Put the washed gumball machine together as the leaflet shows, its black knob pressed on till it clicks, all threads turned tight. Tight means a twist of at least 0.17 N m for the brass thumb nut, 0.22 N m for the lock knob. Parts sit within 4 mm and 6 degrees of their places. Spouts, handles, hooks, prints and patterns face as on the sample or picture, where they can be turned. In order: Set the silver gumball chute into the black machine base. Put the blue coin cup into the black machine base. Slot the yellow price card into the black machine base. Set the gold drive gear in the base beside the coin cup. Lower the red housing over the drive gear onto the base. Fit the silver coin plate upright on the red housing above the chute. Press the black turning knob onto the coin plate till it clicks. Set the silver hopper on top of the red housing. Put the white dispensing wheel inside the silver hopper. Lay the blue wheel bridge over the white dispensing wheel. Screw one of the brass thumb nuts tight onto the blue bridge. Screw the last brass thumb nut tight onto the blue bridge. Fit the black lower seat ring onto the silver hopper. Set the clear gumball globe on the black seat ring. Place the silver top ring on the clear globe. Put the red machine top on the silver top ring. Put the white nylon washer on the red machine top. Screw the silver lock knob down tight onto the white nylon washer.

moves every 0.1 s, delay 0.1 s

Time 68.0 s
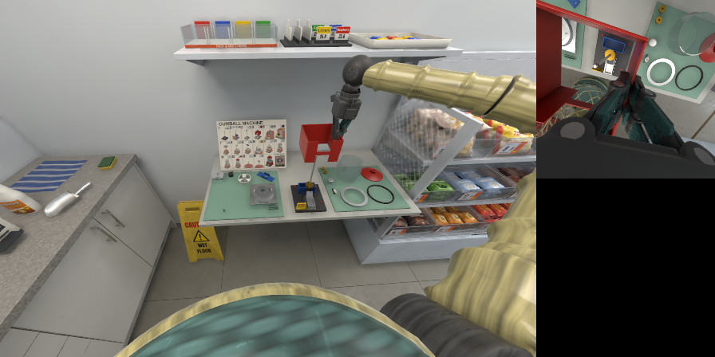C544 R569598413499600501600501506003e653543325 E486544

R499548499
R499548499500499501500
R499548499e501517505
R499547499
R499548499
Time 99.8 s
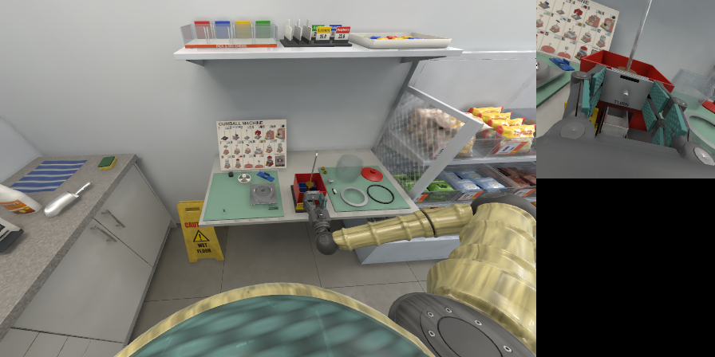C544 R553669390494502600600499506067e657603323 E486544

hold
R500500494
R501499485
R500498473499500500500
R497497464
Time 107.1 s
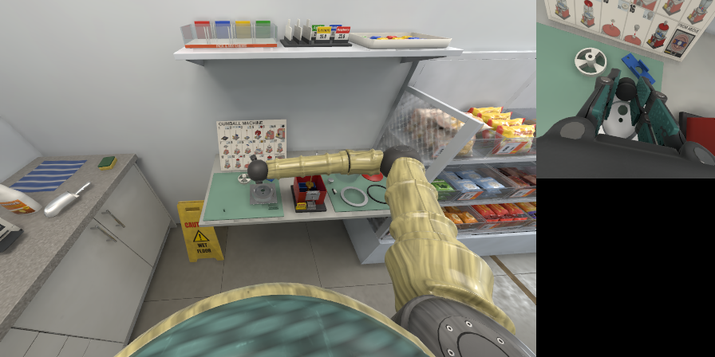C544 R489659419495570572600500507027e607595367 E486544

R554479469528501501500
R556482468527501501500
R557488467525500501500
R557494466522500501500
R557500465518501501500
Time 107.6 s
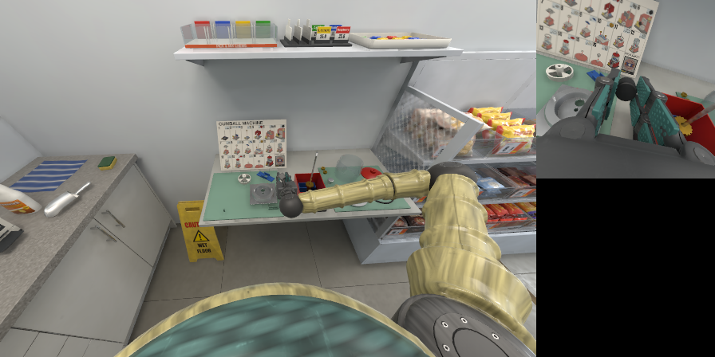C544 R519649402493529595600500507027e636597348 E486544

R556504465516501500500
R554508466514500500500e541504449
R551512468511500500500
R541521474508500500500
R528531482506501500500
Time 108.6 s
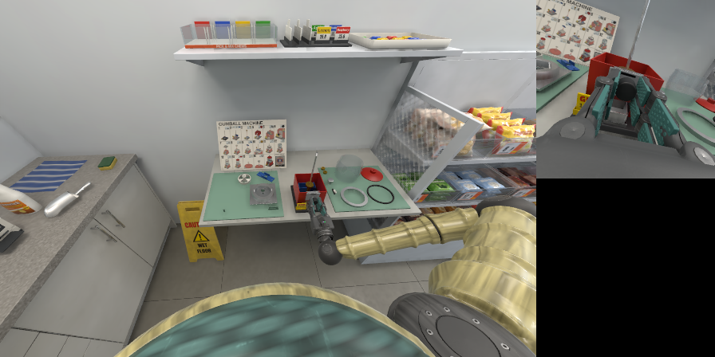C544 R553669381493500600600500507027e659603320 E486544

hold
hold
hold
R500500502499501500500
R499501505498501499500
R499501507
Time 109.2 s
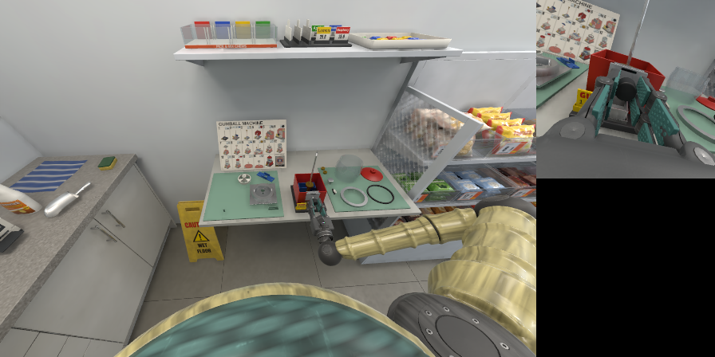C544 R553670381494501600600500506027e658604320 E486544

R499500508499500500500
R499500508
R499500508
R499499509
R499499510
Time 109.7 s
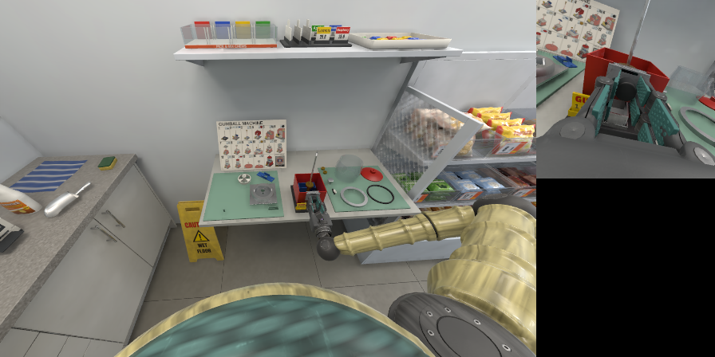C544 R553670385494503600600500506027e658603322 E486544

R499499509
R499500508
hold
R499500508
hold
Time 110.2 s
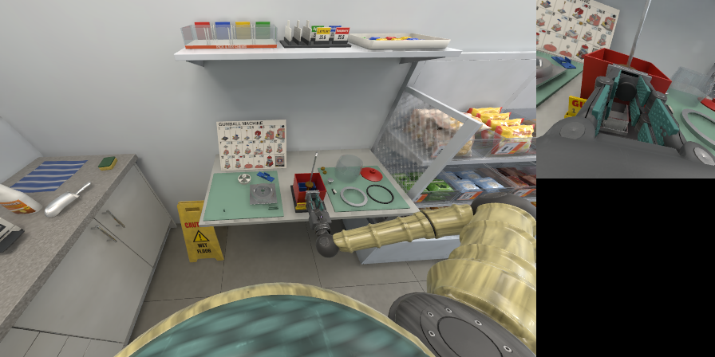C544 R553670388494503600600500506027e657603323 E486544

hold
R500500504
R500500500
R500500497
R500499495e502503496
hold
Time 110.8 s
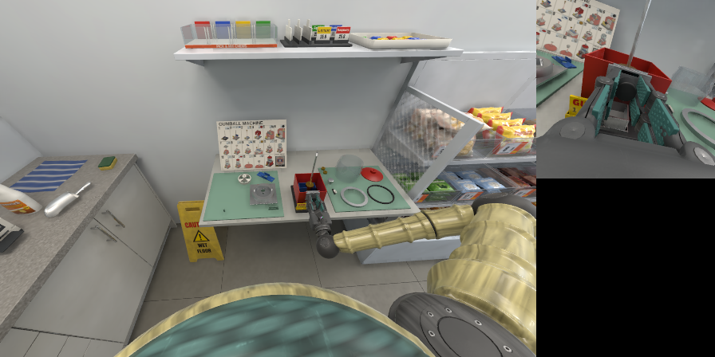C544 R553670387494503600600500506027e658603322 E486544

R499499498
hold
hold
R500500504
R499500508
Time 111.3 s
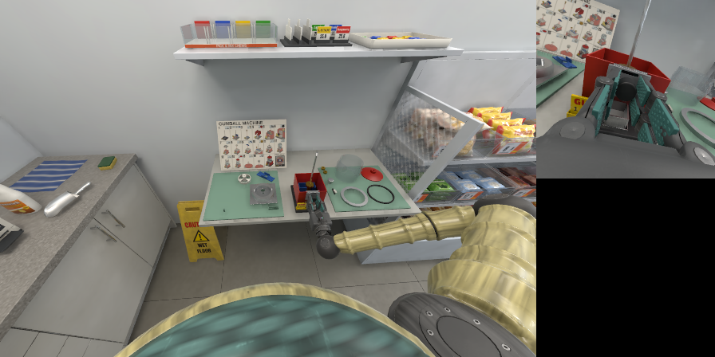C544 R553670386494503600600500506027e658603321 E486544

R499500509
R499500509
hold
hold
R500500504
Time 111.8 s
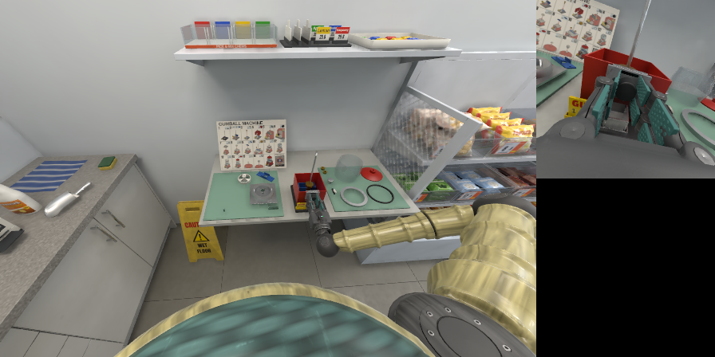C544 R553670388494503600600500506027e658603323 E486544

R500500501
R500500498
R499500496
hold
R500499498
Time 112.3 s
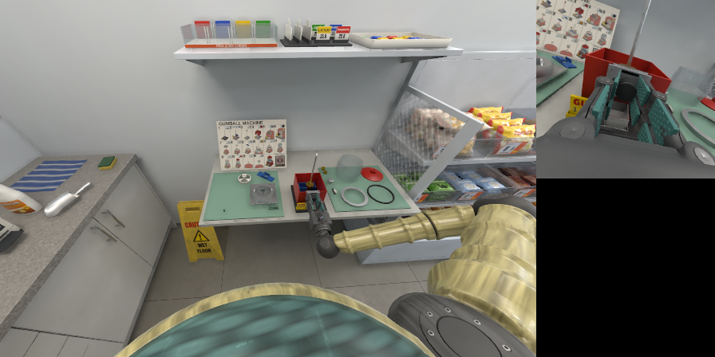C544 R553670387494503600600500506027e658603322 E486544

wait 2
R499500499
hold
R499499504
R499499510
R499500511
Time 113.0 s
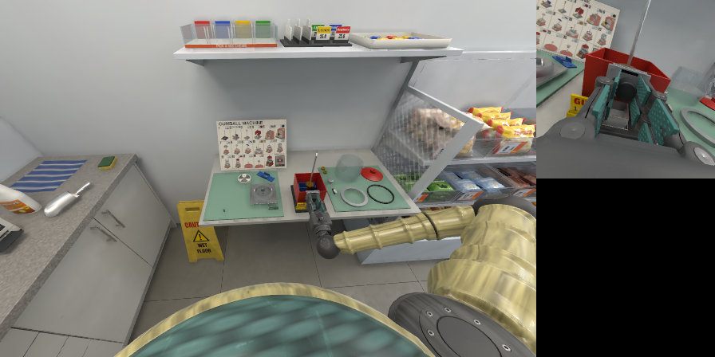C544 R553670387494503600600500506027e658603322 E486544

R499500512
hold
R500500511
hold
hold
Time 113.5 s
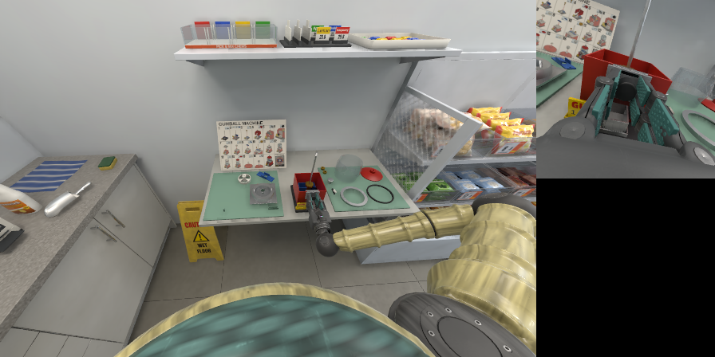C544 R553669389494502600600500506027e658603323 E486544

R500501506
R500501502
R500501498
R500501496
R500499497
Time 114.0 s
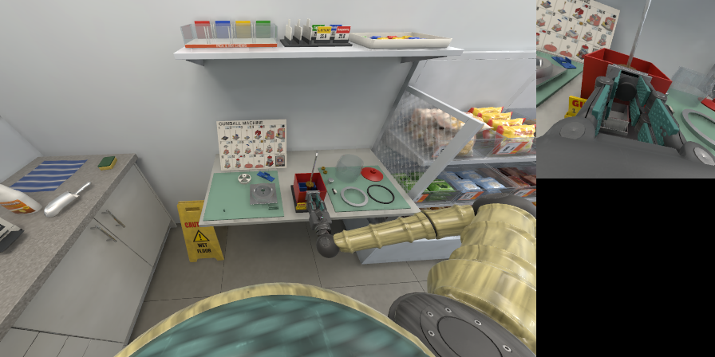C544 R553670387494503600600500506027e658603322 E486544

hold
R500499498
hold
R499499499
R499499499500501500515
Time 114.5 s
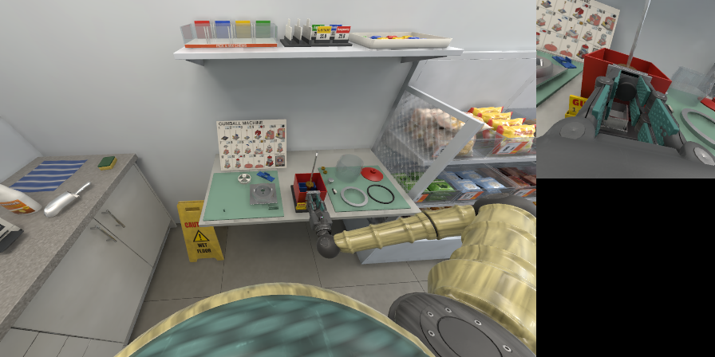C544 R553670387494503600600500506027e658603321 E486544

hold
hold
hold
R500500498
R500500491
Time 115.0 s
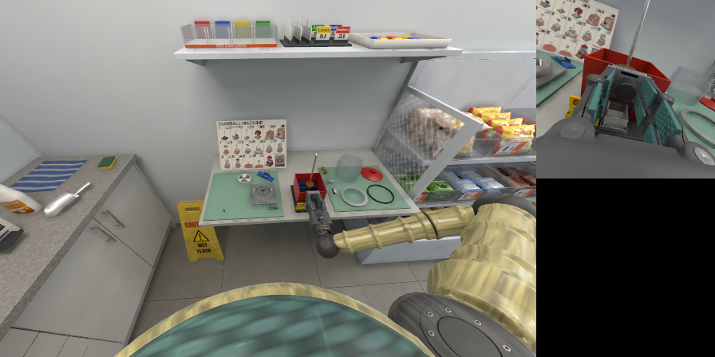C544 R553670387495503600600500505042e658603322 E486544

R500500481
R500500472
R498499470499500501494
R491498480497501503500
R481497495494503505500e492508511
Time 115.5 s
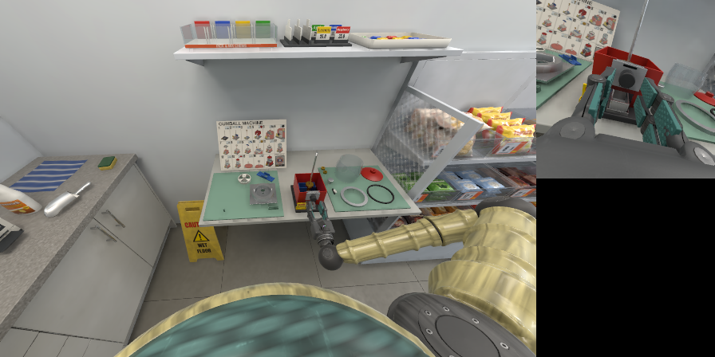C544 R553669375495504600600501505036e659604320 E486544

R467495509489505508500
R455492518484508510500
R447488521481510511500
R443485520480512511500
R443482517479514509500
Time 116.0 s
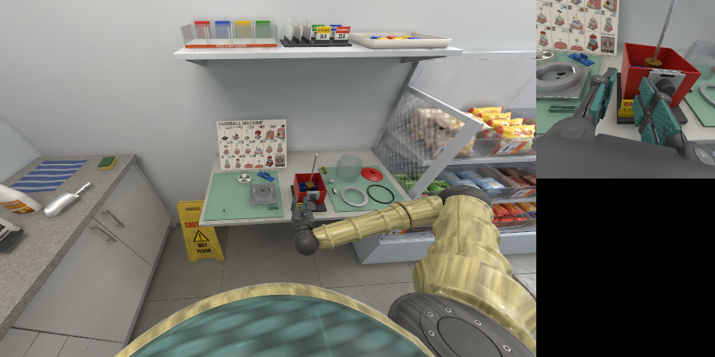C544 R532665382505530595598517489036e645609335 E486544

R443480516479516507500e435511549
R444478514479517504500e430512545
R447477513480517502500
R458479512484514501500e442494533
R470484513489512501500e456474528
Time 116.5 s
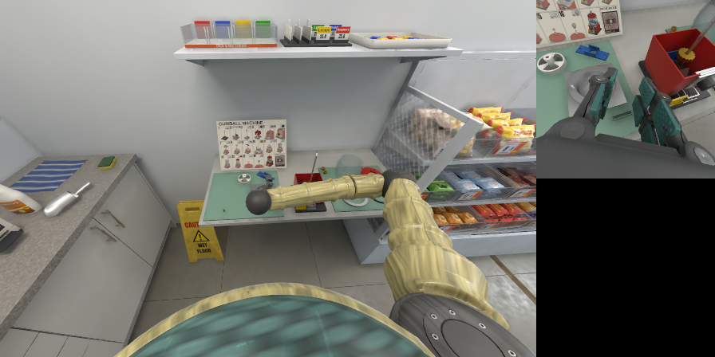C544 R503654390527563573588515455036e611614360 E486544

R478487514491510500500e464460525
R479486516491510500500e466457522
R476483529490514500500e461452521
R475479543490518501500e457443519
R481479550492518501500
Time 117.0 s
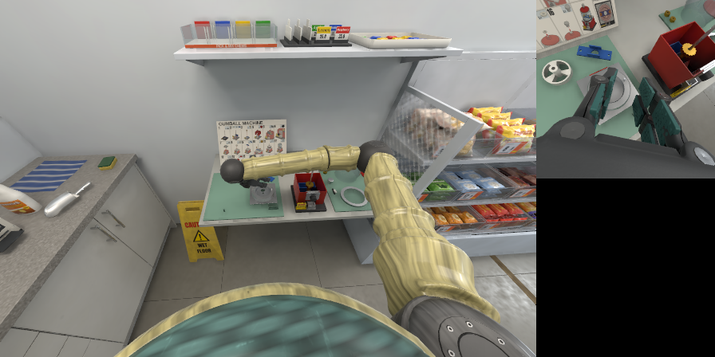C544 R490646402542574553575505434036e589595374 E486544

R489486549494515501500
R497508540496511501500
R500527530499507501500
R501543517500504500500
R500548508
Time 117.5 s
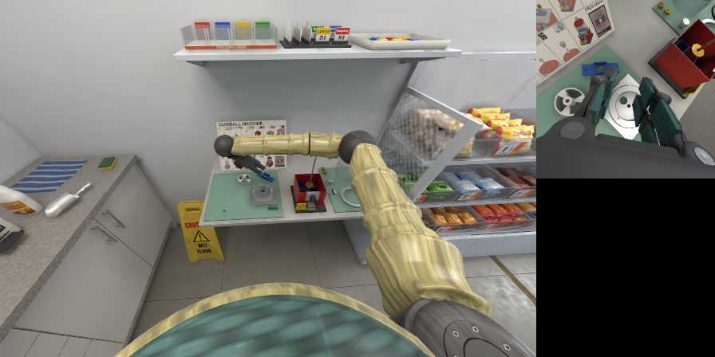C544 R486650423552578535557499418036e574588377 E486544

R500544502
R501535501
R501523500e485454506
R501514499
Re478435504
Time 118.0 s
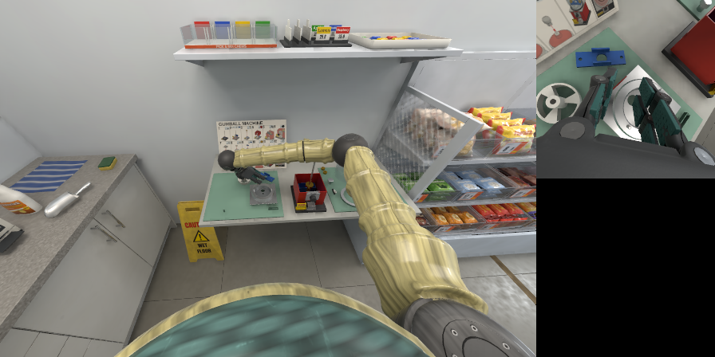C544 R485667424552577536557500418036e569590378 E486544

hold
Re487469501
hold
R499500499
hold
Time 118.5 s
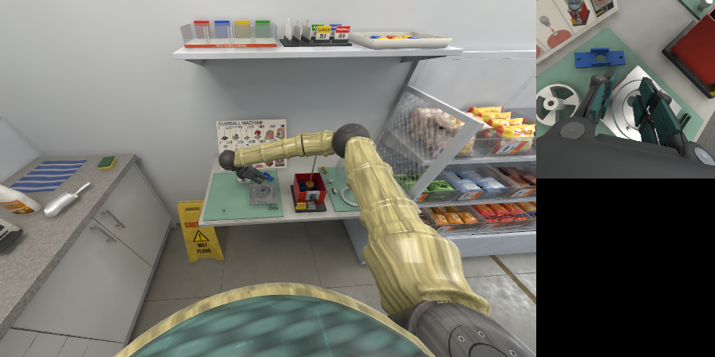C544 R486667424552578536557500418036e567582379 E486544

hold
R500509500500501500500
R500519499
R500524499e482480503
R500522499
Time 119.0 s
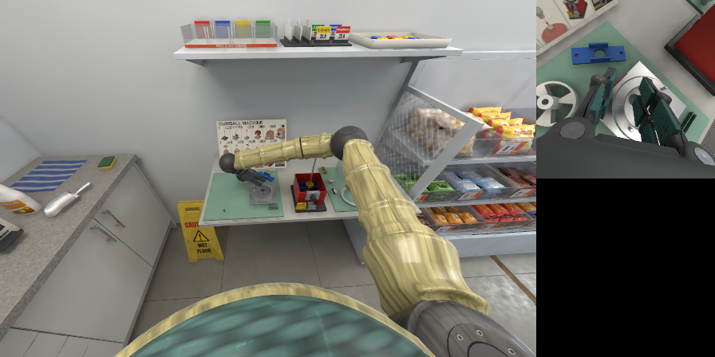C544 R486673424552578535556499417036e566584379 E486544

R499514500
R500512498
R500505501
hold
hold
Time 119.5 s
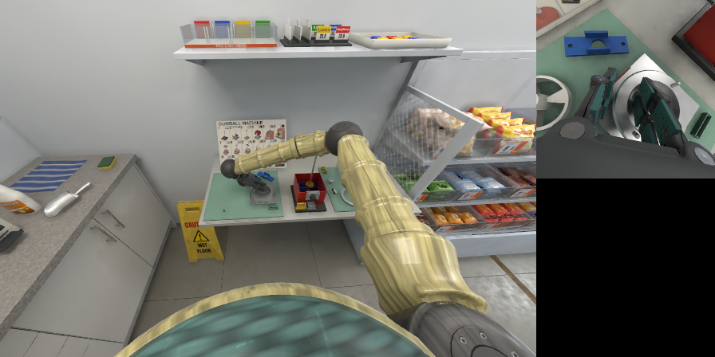C544 R486679424552578535556499417036e561580379 E486544

R499499499500500500464
hold
hold
hold
hold
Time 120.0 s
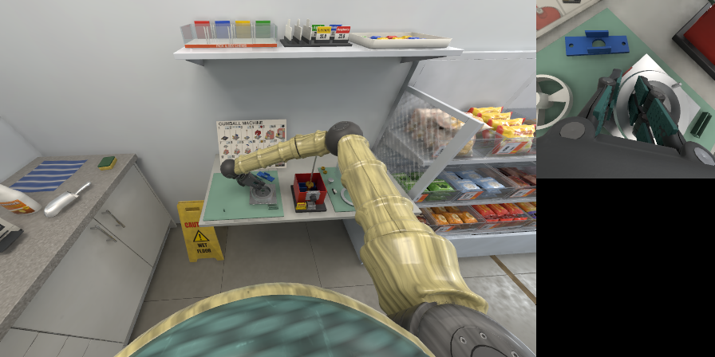C544 R486679424552578535556500417022e561580379 E486544

R500500500
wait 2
R500490500
R501478500499499499500
R502460499497496499500
R504448495494493498500
R509451493489487497500
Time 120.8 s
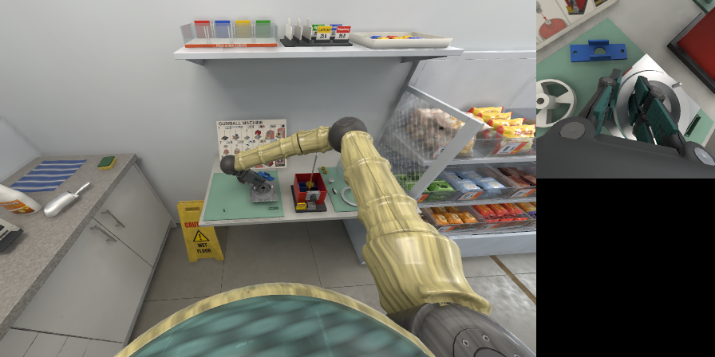C544 R487671424551578536559499419022e564575379 E486544

R514463492484481495500e525477495
R518473491481477494500
R519477490480474495500
R519477490481473496500
R519477489481473496500
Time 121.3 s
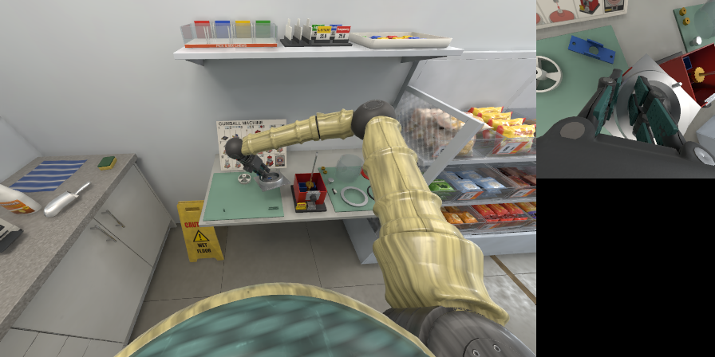C544 R494653420545584531582475449022e578562376 E486544

R519476490482473496500
R519477491483472497500
R520476491483472497500
R520475491484471498500e533491486
R520474491484471499500
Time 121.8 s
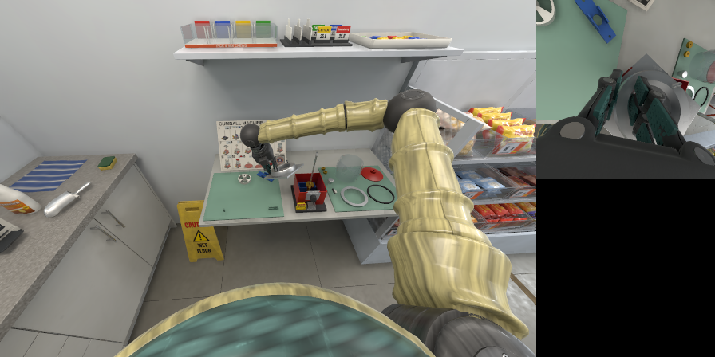C544 R505641415534591525593463506022e596553369 E486544

R520474492485471500500
R520473492486471501500
R521472493487470502500
R521470494488470503500
R522469494488470505500e533502480
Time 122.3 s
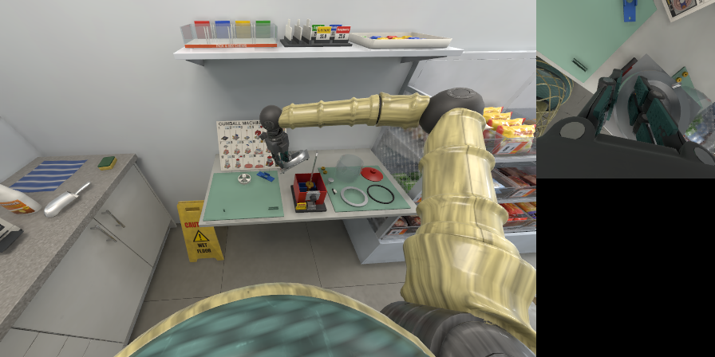C544 R516628411520597515574475563022e615550360 E486544

R523469495489471507500
R524472495490471508500
R525474494491471510500
R526477493492472513500
R528479493493473515500
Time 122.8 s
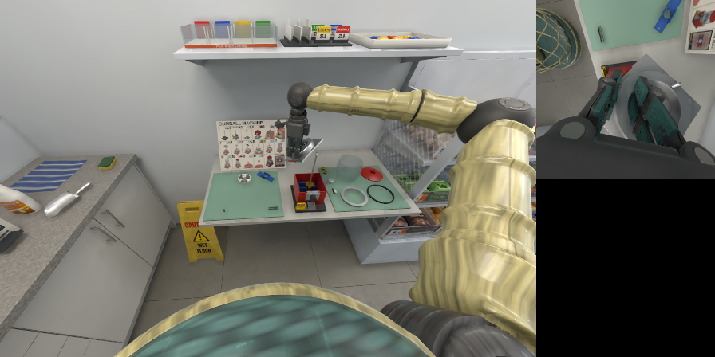C544 R528613409500600500531500595022e633552348 E486544

R529482493494474516500
R529484492495474518500
R529486492496475520500
R529487491497476521500
R529489491498478521500
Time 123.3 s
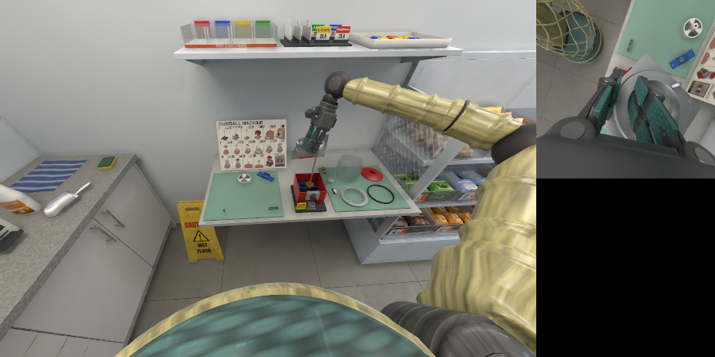C544 R544604405471594481479513597022e649561334 E486544

R526492491499481520500
R522495493500486518500
R515501495501491512500
R508507497501495507500
R502509498501497503500
